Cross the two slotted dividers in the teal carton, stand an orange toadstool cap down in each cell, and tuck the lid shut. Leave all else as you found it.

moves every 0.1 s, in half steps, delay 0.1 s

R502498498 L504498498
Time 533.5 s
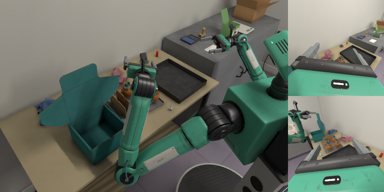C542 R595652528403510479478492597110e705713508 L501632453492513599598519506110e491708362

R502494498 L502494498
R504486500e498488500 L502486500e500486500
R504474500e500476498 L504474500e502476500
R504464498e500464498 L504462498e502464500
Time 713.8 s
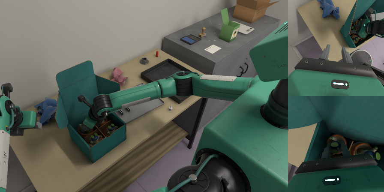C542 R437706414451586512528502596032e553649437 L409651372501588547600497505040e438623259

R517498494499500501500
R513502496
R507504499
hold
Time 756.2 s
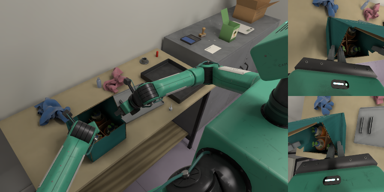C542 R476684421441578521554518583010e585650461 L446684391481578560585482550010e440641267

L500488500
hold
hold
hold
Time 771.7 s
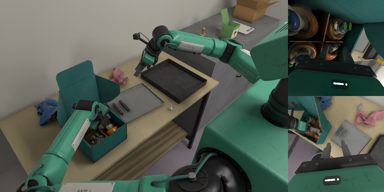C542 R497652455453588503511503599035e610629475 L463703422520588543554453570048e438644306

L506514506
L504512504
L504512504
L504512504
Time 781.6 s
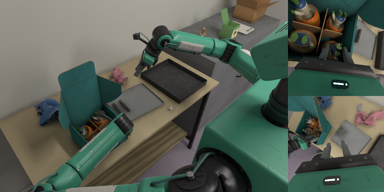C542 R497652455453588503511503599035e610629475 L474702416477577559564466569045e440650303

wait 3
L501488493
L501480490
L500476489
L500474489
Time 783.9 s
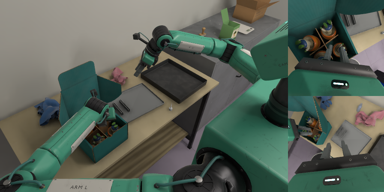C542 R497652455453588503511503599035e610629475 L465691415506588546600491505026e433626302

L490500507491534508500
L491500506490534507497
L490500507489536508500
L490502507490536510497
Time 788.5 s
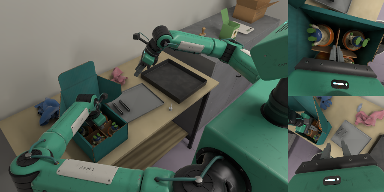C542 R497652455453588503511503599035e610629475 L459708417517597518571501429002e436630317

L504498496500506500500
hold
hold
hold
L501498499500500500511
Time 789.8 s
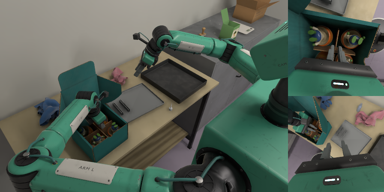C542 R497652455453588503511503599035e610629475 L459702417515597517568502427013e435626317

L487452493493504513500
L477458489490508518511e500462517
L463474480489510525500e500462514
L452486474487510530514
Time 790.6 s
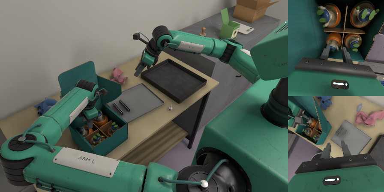C542 R497652455453588503511503599035e610629475 L442693410483599502557511418040e435614319

L468506487496502510500
L479506490497502506500
L492504494
hold
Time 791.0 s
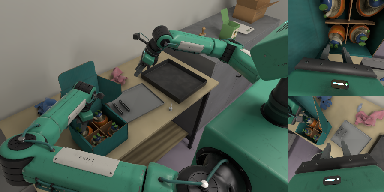C542 R497652455453588503511503599035e610629475 L437695408479598500555512417040e435614318

hold
hold
L499504499500500503500
L494508500499498504500
L493512501499498504500
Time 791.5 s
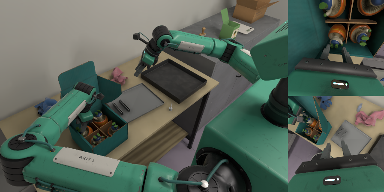C542 R497652455453588503511503599035e610629475 L436696408477597500555513418040e435615319

L494512503501498504500
L497512500
L497510497
L497510497
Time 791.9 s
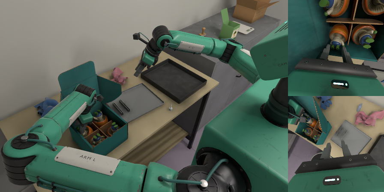C542 R497652455453588503511503599035e610629475 L435699408475597500556514418040e435616320

L497510500
L499510499
L499510499
hold
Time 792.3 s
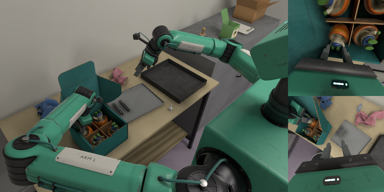C542 R497652455453588503511503599035e610629475 L434701408476597500556514418040e435618320

L501500499
hold
hold
L501498499500500500497
L501498499500500500496
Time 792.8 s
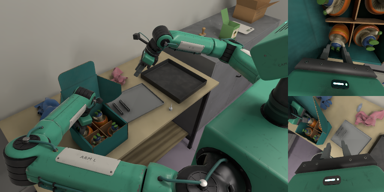C542 R497652455453588503511503599035e610629475 L434702408476597500556514418037e435618320

hold
L501498499500500500497
hold
L501498499500500500497
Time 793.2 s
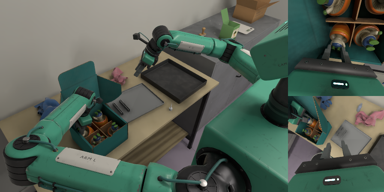C542 R497652455453588503511503599035e610629475 L434702408476597500556514418033e435618320

hold
hold
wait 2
L501496499499500504500
L501494499494500508500
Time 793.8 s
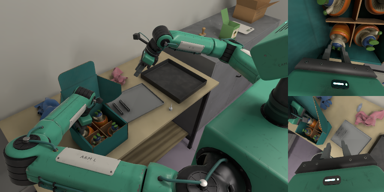C542 R497652455453588503511503599035e610629475 L434702408475597500556514418032e435618321

L501490501493500513500
L503488503491500517500
L507490504490500518497
L507492504490500518500
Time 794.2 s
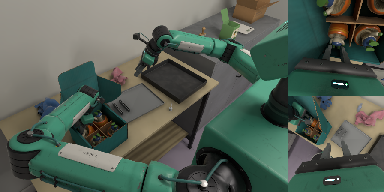C542 R497652455453588503511503599035e610629475 L434700409465594494554515417030e437616326

L506492506489500517497
L506494506491498514500
L504496501496500507497
hold
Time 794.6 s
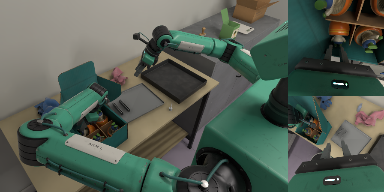C542 R497652455453588503511503599035e610629475 L435699411455589488553516417021e439615332

L500498497500500500497
hold
L501498499500500500497
hold
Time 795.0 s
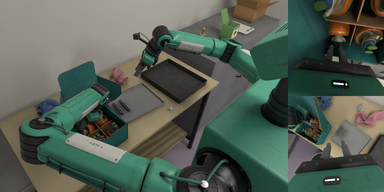C542 R497652455453588503511503599035e610629475 L435699410455588488553515416015e439615332

L501498499500500500497
hold
L501498499500500500497
hold
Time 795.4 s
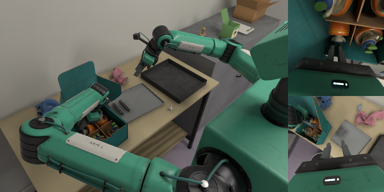C542 R497652455453588503511503599035e610629475 L435699411455588488553515416008e439615332

L501498499500500500497
hold
L500498497500500500540
hold
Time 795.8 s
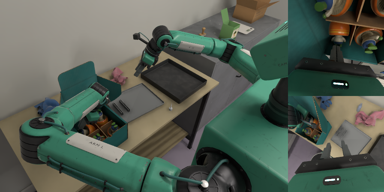C542 R497652455453588503511503599035e610629475 L435699411455589488553515416002e439615332

hold
hold
L503498497504498499500
L501500493510496496500
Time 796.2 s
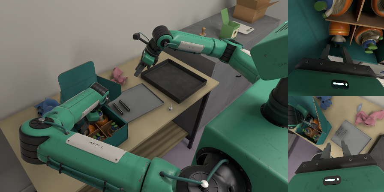C542 R497652455453588503511503599035e610629475 L435699410455589488553515416041e439615332

L500504492514494494500
L500504492514492494500
L500504492516492493500
L500504492516494493500
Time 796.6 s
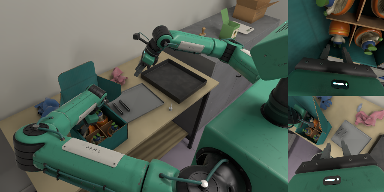C542 R497652455453588503511503599035e610629475 L435700409460591495558521421041e437616325

L499504493516494493500
L499504493516492493500
L499506493511494494500
L497508494508496497500
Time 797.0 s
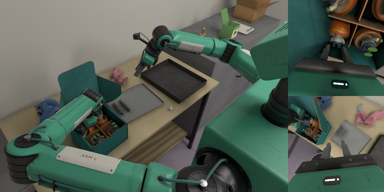C542 R497652455453588503511503599035e610629475 L434701408465594503563526427041e435618319

L497510497
L499510499501500499500
L497510500
L496512499
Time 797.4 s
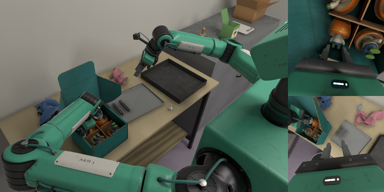C542 R497652455453588503511503599035e610629475 L433704407466594505564527428041e435620318

L496512499
L497512500
L499508499
hold
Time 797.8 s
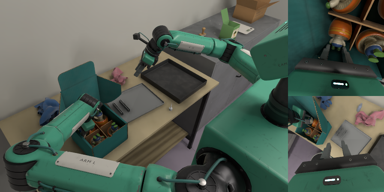C542 R497652455453588503511503599035e610629475 L432707408466594505564527428041e435621318

L500498497
hold
hold
L499498499500500500497
hold
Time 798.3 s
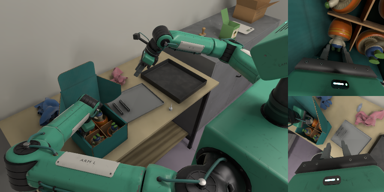C542 R497652455453588503511503599035e610629475 L432707408466594505564527428038e435621318

L501498499500500500497
hold
L501498499501500501497
L501498499
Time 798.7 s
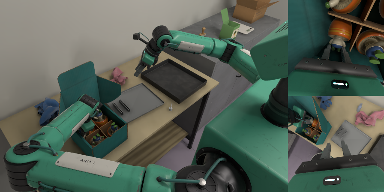C542 R497652455453588503511503599035e610629475 L432707408466594506564528429032e435621318

L501498499499500501497
hold
L501498499500500500497
hold
hold
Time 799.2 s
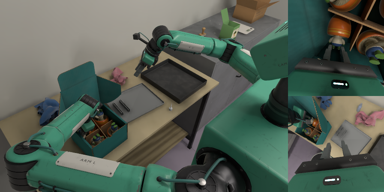C542 R497652455453588503511503599035e610629475 L432707408466594505564527429029e435621318

L501498499500500500496
L501498499500500500509
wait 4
L501498499500500500510
L501498499500500500509
hold
hold
L501500499
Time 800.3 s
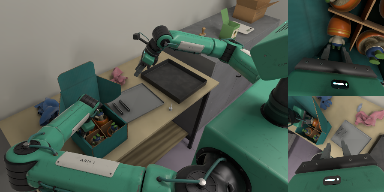C542 R497652455453588503511503599035e610629475 L432707408466594505564527428038e435621318

L501502499
L501506499499498501500
L500506500497498500500
L500506500
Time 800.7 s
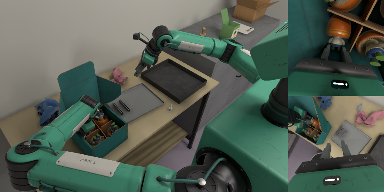C542 R497652455453588503511503599035e610629475 L432709408466594504565527429038e435622320

L500506497499498501500
L500506497499498501500
hold
hold
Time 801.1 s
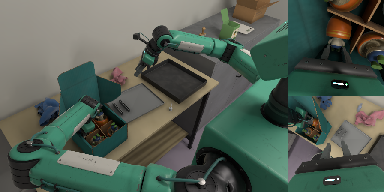C542 R497652455453588503511503599035e610629475 L432710408466594503566526429038e436623320

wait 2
L500500500500500500497
hold
L501498499500500500497
hold
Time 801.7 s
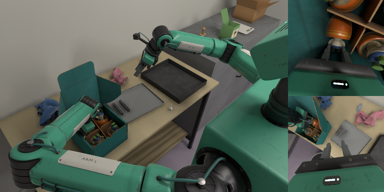C542 R497652455453588503511503599035e610629475 L432710408466594503566526429033e436623321

hold
hold
L501496499
L503494500499502501500
L504490501497502500500
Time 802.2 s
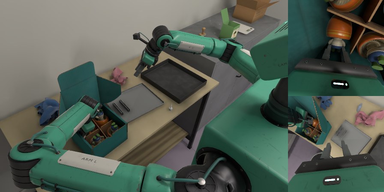C542 R497652455453588503511503599035e610629475 L432710408465594503565526429033e436623321

L506486500496502501500
L507486501496502501500
L508486503496502501497
L507488504496502501496
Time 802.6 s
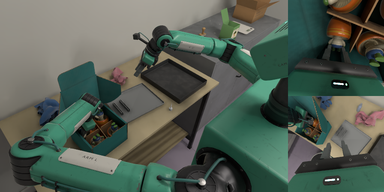C542 R497652455453588503511503599035e610629475 L433708409465594500564524427032e436621322

L506490503497502500500
L508490503496502499509
L508488503494502500500
L508490506496502501500
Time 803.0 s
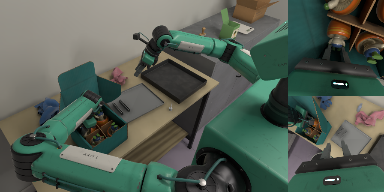C542 R497652455453588503511503599035e610629475 L434706410465593497563522425031e437620325

L510490504497502500500
L510490504497502500500
L507492504496502501500
L506494503497502500500
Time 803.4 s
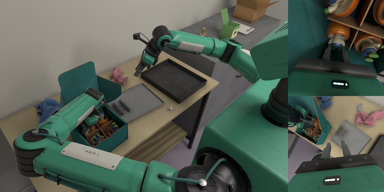C542 R497652455453588503511503599035e610629475 L435704411464593495562520424030e438619327

L506494503497502500500
hold
L503498500500500500500
L501498499501500499509
